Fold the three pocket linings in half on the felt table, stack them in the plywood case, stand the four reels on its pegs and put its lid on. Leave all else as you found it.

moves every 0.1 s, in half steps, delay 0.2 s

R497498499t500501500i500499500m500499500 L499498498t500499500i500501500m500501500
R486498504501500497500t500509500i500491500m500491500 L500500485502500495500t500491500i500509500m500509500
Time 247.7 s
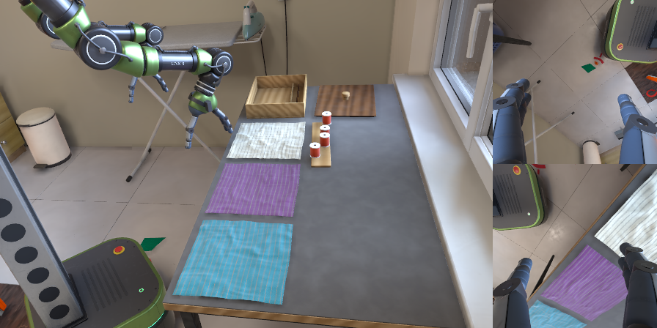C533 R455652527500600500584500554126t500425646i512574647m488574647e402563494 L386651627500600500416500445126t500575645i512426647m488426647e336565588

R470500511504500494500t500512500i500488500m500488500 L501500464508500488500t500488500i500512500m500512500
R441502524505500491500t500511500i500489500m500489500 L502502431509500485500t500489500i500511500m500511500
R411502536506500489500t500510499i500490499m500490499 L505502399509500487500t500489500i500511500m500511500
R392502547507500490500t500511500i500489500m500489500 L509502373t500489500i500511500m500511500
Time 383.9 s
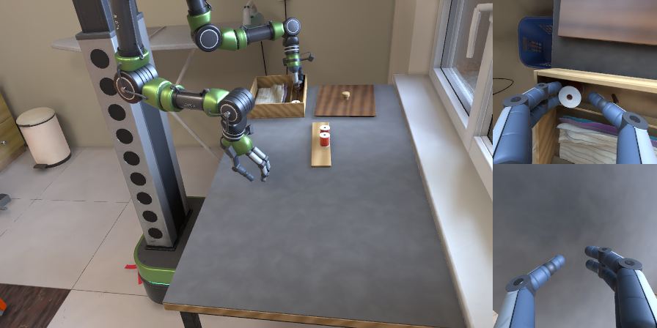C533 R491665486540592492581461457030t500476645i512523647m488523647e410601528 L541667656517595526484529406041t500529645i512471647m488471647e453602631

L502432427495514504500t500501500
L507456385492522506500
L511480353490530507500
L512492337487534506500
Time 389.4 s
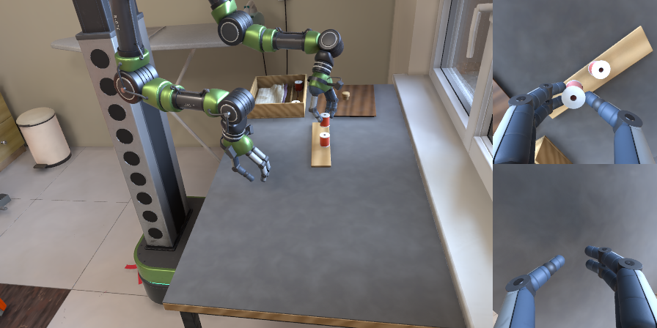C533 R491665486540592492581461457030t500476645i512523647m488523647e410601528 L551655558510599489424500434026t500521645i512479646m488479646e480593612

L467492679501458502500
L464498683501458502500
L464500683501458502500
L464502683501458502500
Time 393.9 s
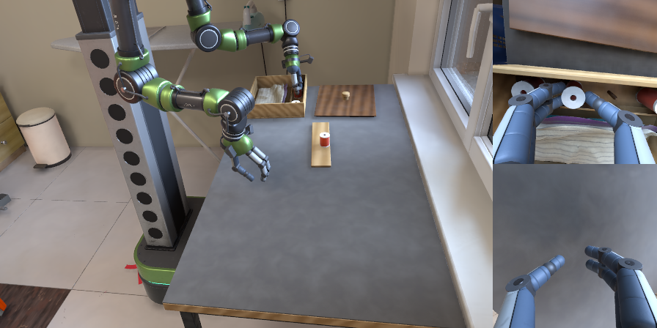C533 R491665486540592492581461457030t500476645i512523647m488523647e410601528 L538670641513599500483502401028t500523645i512478647m488478647e453602631

Lt500506500i500494500m500493500
Lm500495500
hold
Lt500502501
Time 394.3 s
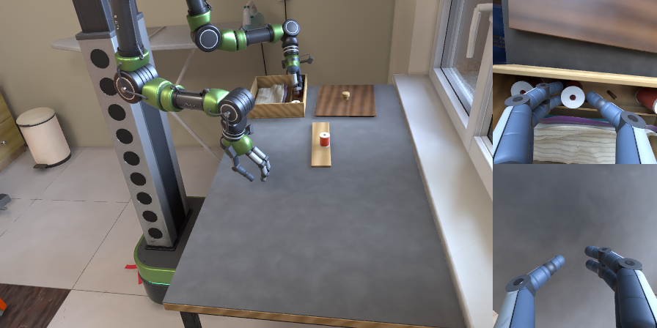C533 R491665486540592492581461457030t500476645i512523647m488523647e410601528 L538670641513599500483502401039t500528645i512472647m488472647e453602631

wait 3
L500498500
hold
L498484501
L498460501
L498436490
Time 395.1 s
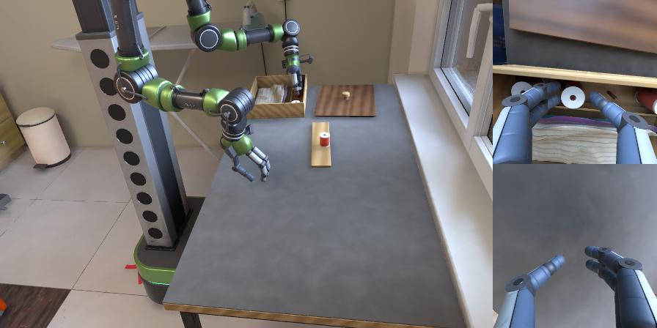C533 R491665486540592492581461457030t500476645i512523647m488523647e410601528 L538669641513599500483502401042t500530646i512471647m488471647e453602631

L500420471
L505428432
L507452385500502500500
L510476346
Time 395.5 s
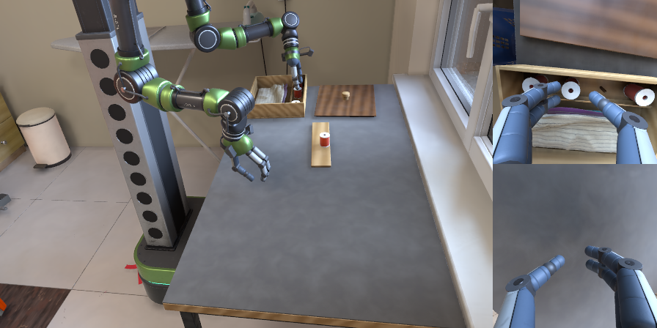C533 R491665486540591492581461457030t500476645i512523647m488523647e410601528 L539659638513599500483502401042t500530646i512471647m488471647e451602631

L513490323
L513496314497502499500
L513498310
L512500308
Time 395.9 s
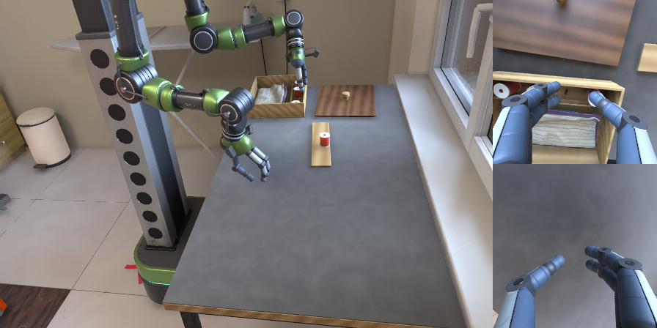C533 R491665486540592492581461457030t500476645i512523647m488523647e410601528 L542656612513599501483503402042t500530646i512471647m488471647e451602628

L512500308496502500500
L512500308
L512498308495504498500
L512498308
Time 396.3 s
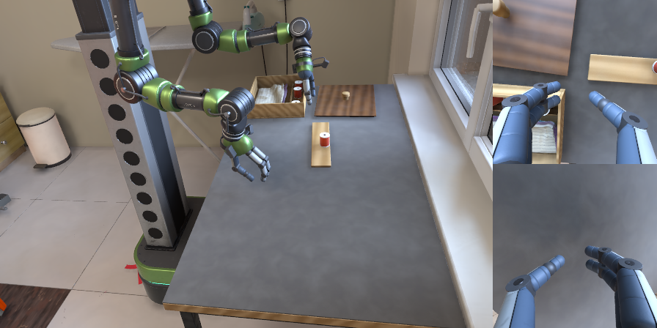C533 R491665486540592492581461457030t500476645i512523647m488523647e410601528 L545656582513599500482502402042t500530646i512471647m488471647e458601624

L513498310
L512506326497502499500
L510518357
L506528401
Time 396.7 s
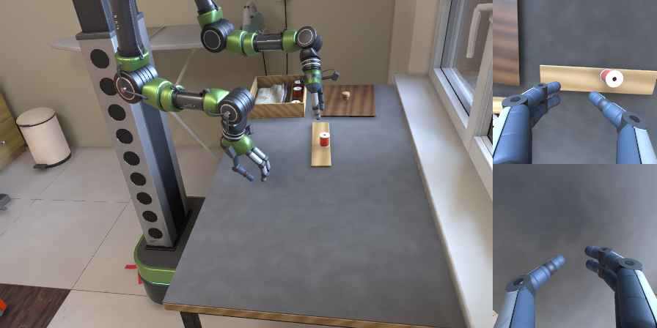C533 R491665486540592492581461457030t500476645i512523647m488523647e410601528 L548656553514599499480501402042t500530646i512471647m488471647e469598614

L504530446
L501524478497500499500
L499514494
hold
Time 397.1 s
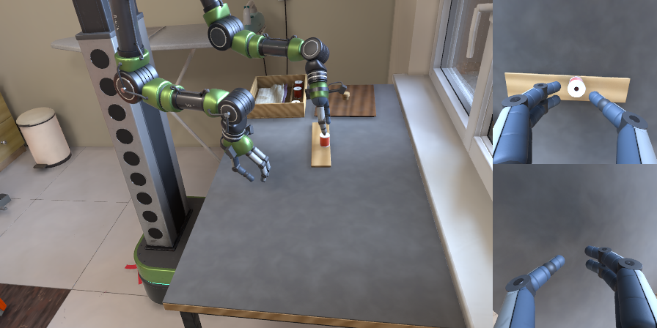C533 R491665486540592492581461457030t500476645i512523647m488523647e410601528 L549661540513599498480501402042t500530646i512471647m488471647e474595607

hold
hold
hold
L499514503
L499530503
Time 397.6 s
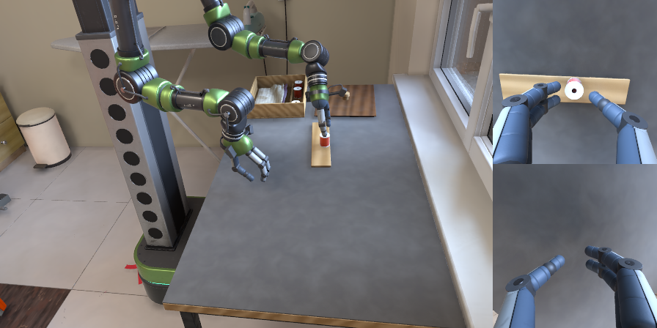C533 R491665486540592492581461457030t500476645i512523647m488523647e410601528 L549661540514599498480500402042t500530646i512471647m488471647e474595607

L499542503498500501500
L499544503
L499532503
hold
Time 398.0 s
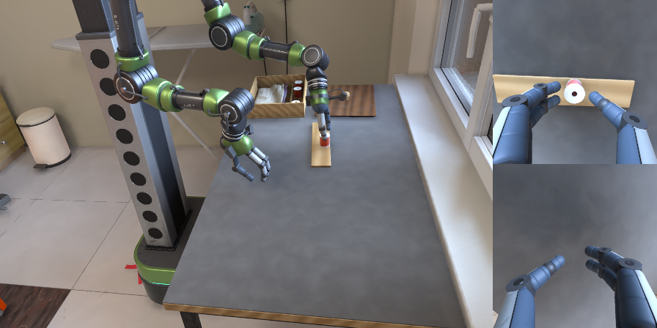C533 R491665486540592492581461457030t500476645i512523647m488523647e410601528 L549667540513599497480500402042t500530646i512471647m488471647e475594607

L498506501
hold
hold
hold
